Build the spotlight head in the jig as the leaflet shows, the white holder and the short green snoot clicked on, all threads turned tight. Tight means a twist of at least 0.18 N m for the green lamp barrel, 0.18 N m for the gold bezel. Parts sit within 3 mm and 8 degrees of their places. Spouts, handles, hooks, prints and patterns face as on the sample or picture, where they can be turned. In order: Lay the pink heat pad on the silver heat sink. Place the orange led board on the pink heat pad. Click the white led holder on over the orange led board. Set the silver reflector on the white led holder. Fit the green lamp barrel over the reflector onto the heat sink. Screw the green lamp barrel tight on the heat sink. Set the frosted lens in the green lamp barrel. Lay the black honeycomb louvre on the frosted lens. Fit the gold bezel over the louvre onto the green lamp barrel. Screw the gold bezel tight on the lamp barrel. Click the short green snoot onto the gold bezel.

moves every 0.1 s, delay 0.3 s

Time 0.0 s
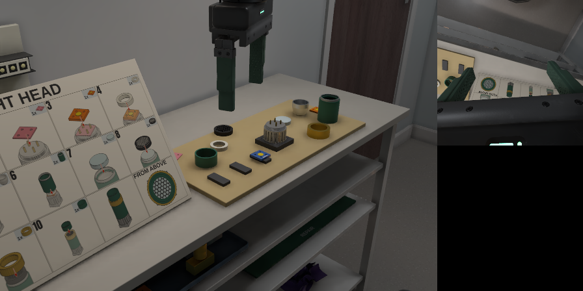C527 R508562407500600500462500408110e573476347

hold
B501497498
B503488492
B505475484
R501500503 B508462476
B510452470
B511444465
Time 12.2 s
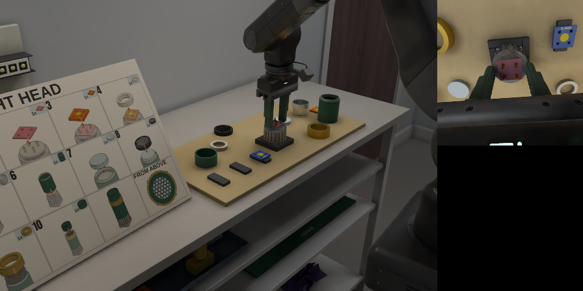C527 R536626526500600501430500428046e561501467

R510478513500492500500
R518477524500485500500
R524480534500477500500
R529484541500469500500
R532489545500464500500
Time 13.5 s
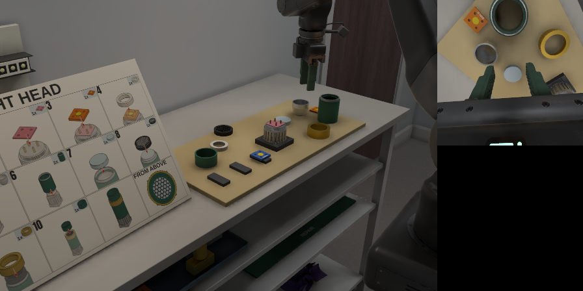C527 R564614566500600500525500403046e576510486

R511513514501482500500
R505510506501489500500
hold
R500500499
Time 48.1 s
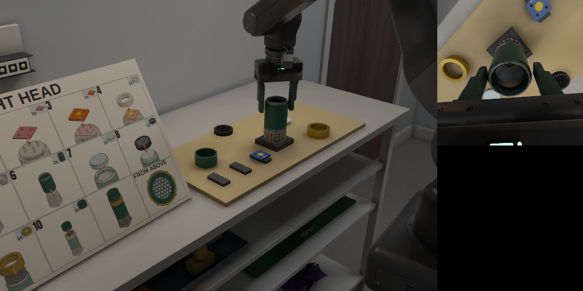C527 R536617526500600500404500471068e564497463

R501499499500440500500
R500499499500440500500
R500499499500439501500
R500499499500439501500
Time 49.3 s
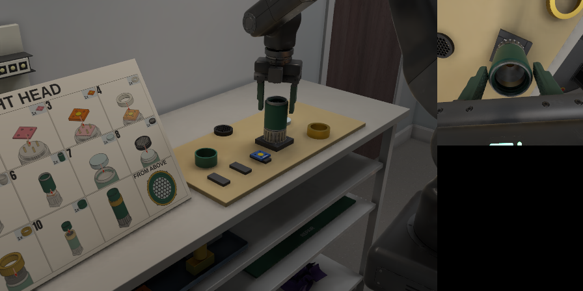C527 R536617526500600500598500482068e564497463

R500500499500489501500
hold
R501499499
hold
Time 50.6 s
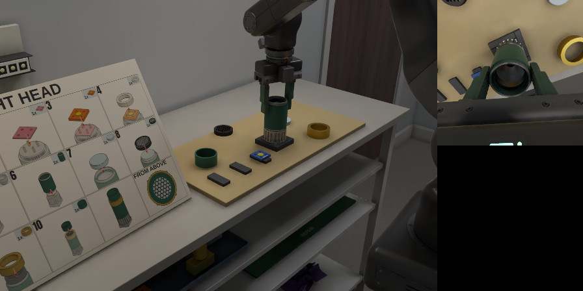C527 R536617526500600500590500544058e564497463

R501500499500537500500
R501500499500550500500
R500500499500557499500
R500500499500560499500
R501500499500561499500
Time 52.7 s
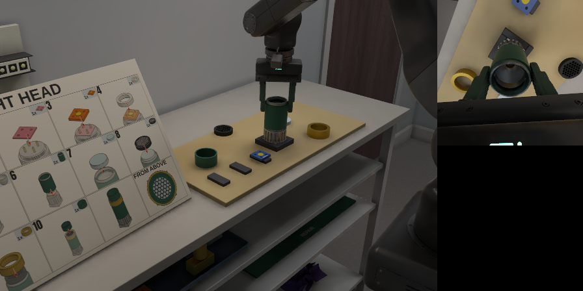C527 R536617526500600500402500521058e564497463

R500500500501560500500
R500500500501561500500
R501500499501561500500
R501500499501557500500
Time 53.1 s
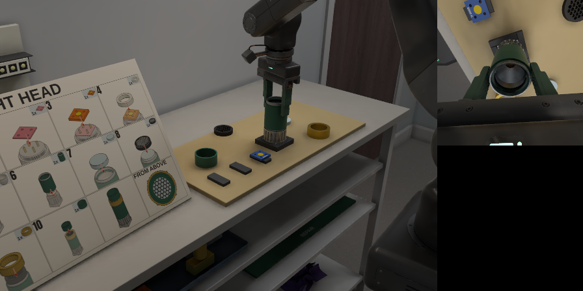C527 R536617526500600500455500589058e564497463

R501500499500549500500
R501500499500537500500
R501500499500520499500
hold
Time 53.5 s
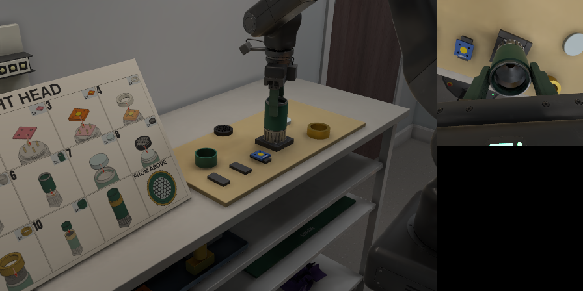C527 R536617526500600500539500592058e564497463

hold
R501500499500499500510
hold
hold
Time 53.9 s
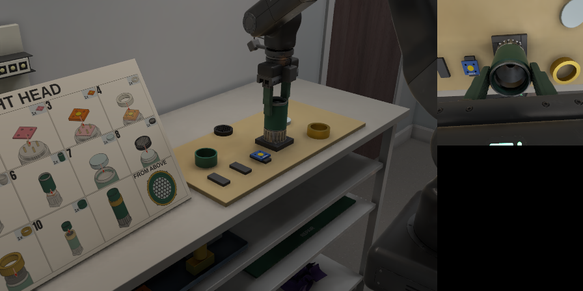C527 R536617526500600500568500573058e564497463

R500500499500500499500
hold
hold
R501499499501499500500
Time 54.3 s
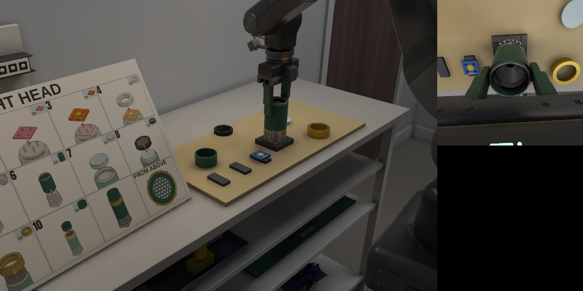C527 R536617526500600500568500574060e564497463

R501499499501487500500
R500498499500471500500
R500498499500456500500
R500499499500446500500
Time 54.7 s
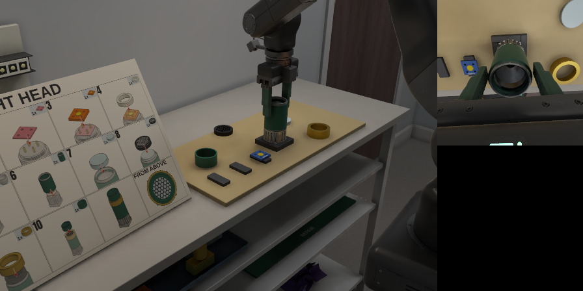C527 R536617526501600500567500574068e564497463

R500499499500441500500
R500499499500439500500
R500499499500439501500
R501499499499440500500
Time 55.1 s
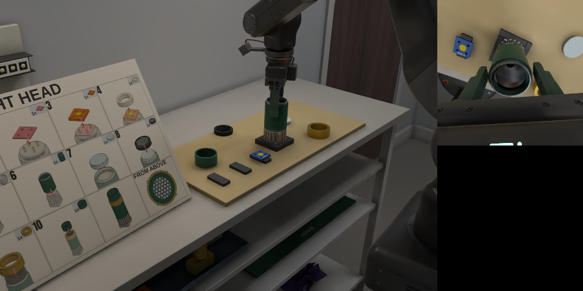C527 R536617526501600500515499599068e564497463

R501499500500440500500
R500500499500439500500
R500500499500439500500
R500499499500440500500
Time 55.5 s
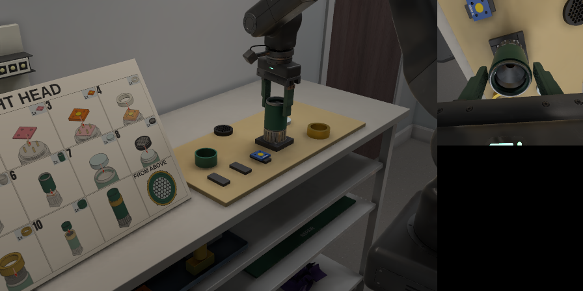C527 R536617526500600500433500574068e564497463

R501499499500440500500
R501499499500439500500
R500499499500439500500
R500499499500439500500
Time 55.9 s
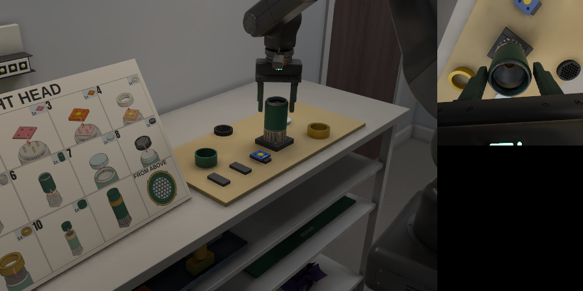C527 R536617526500600500400500495068e564497463

R500500499500440500500
R501500499500440500500
R501499499500439500500
R501499499500439500500
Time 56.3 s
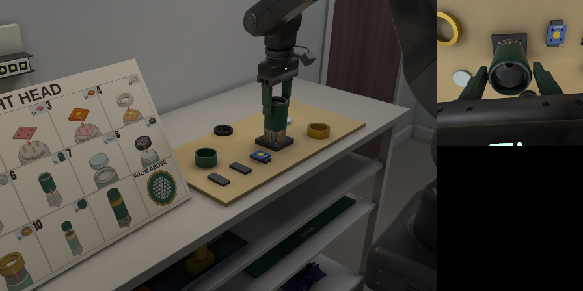C527 R536617526500600500442500419068e564497463

R500499499500439500500
R500499499500440500500
R500499499500440500500
R501500499500439500500
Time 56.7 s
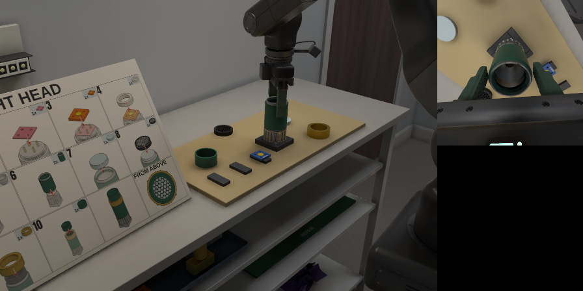C527 R536617526500600500526500404068e564497463

R501500499500439500500
R500499499500440500500
R500499499500446501500
R500499499500455501500
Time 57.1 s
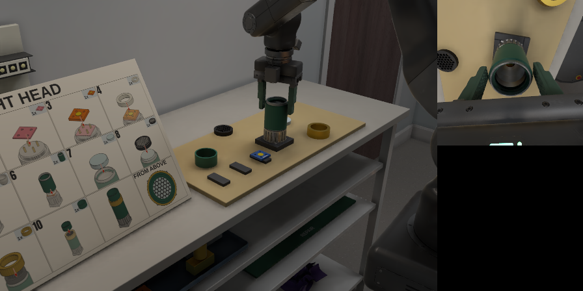C527 R536617526500600500592499460068e564497463

R501499499500472500500
R501499499500489500500
hold
hold
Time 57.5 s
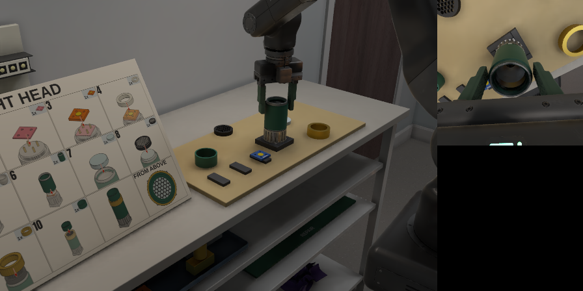C527 R536617526500600500593500536068e564497463

R500499499500500500485
hold
hold
hold
hold
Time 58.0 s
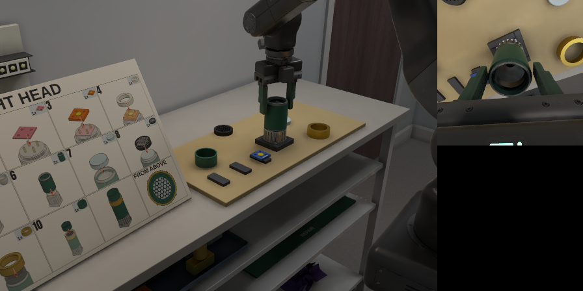C527 R536617526500600500589500546068e564497463

hold
R500500499500501500500
R500500499500513500494
R500500499501529500500
R500500499501544500500
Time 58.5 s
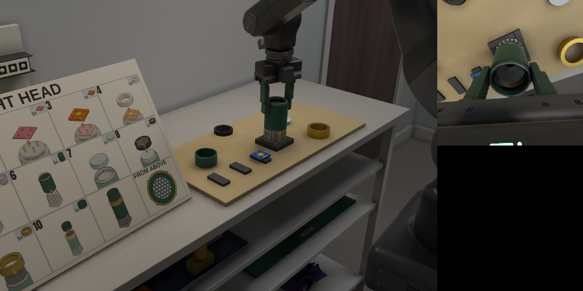C527 R536617526500600500589500545058e564497463

R500500499500555500500
R500500499500560500500
R501500499500560500500
R500500499501560500500
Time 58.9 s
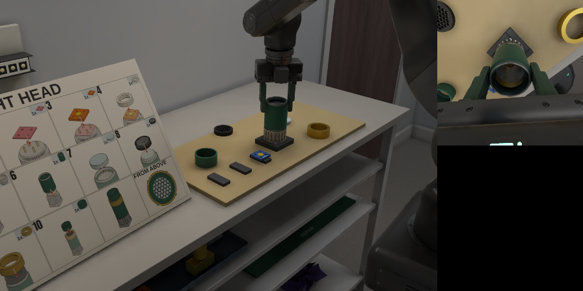C527 R536617526500600500600500499058e564497463

R500500499500561499500
R500500499500561499500
R501500499500561500500
R501500499500560500500
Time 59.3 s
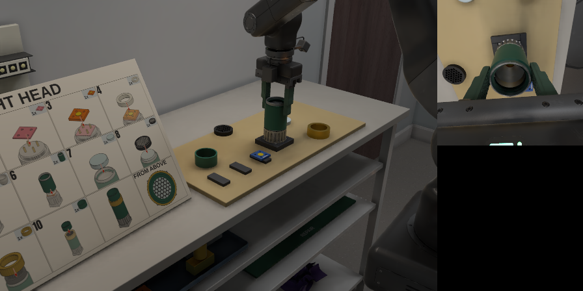C527 R536617526500600500562500422058e564497463

R500500499500560500500
R500500499500561500500
R500500499500561500500
R500500499500561500500
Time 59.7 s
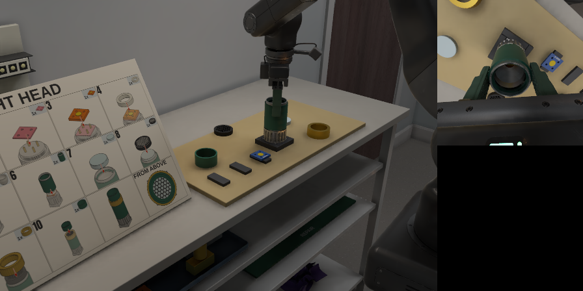C527 R536617526500600500478500402058e564497463

R500500499500561500500
R500500499500560500500
R500500499500560500500
R501500499500561501500
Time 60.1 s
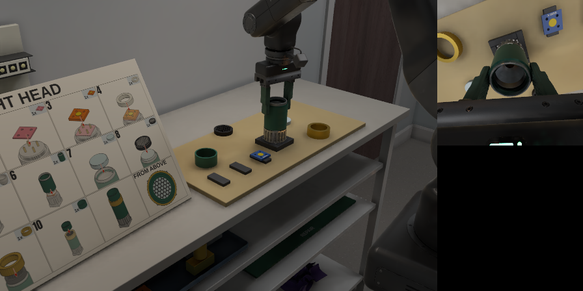C527 R536617526500600500410500456058e564497463

R501500499500561501500
R500500499500561500500
R500500499500561500500
R500500499500560500500
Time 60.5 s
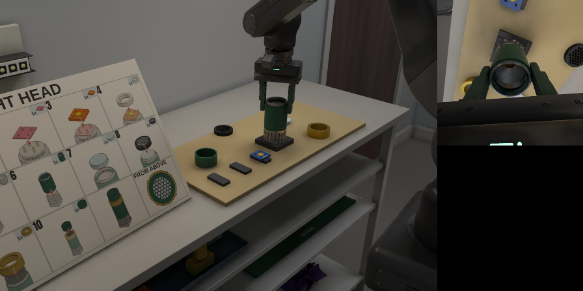C527 R536617526500600500409500542058e564497463

R500500499500560501500
R500500499500561500500
R500500499501560500500
R500500499501554500500
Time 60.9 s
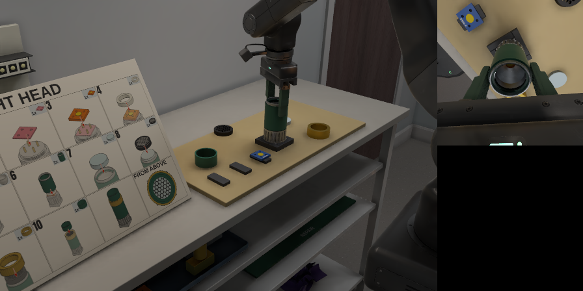C527 R536617526500600500475500597058e564497463

R501500499500545501500
R501500500500528501500
R500500499500511500500
R500500499
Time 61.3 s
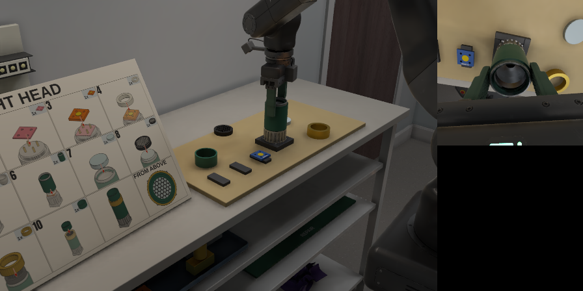C527 R536617526501600500554500584058e563497463

hold
R501500499501500501510
hold
R500500499500500500500
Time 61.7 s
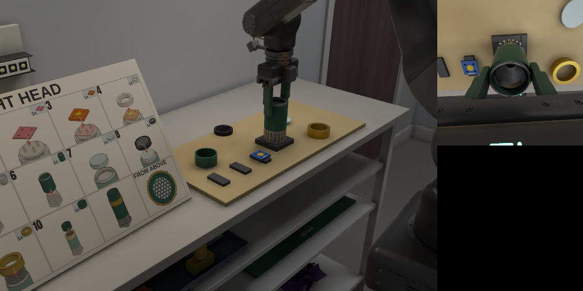C527 R536617526500600500568500574058e563497463

hold
R500499499500498500500
R501499499500487500500
R501499499500471500500
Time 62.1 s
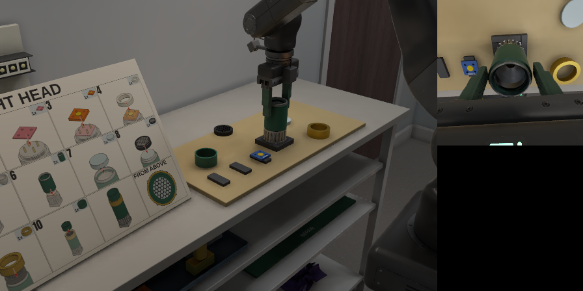C527 R536618526500600500568500573068e564497463

R500499499500456500500
R500499499500446501500
R500499499500441501500
R501499499500439500500
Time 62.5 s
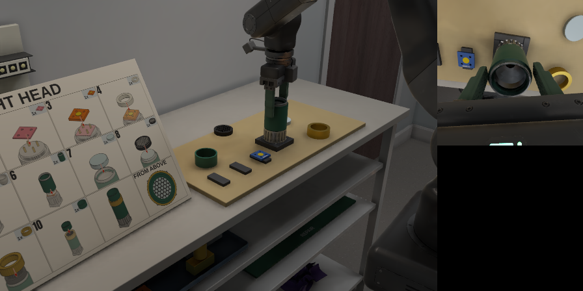C527 R536618526500600500544500590068e564497463

R501499499500439500500
R500499499500439500500
R500499499500440501500
R500499499500440501500
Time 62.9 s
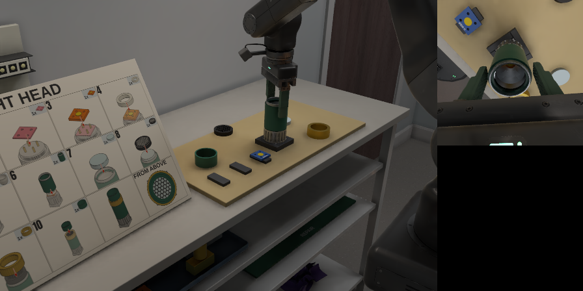C527 R536618526500600500460500592068e564497463

R501499499500439500500
R501499499500439500500
R500499499500440500500
R500500499500440500500
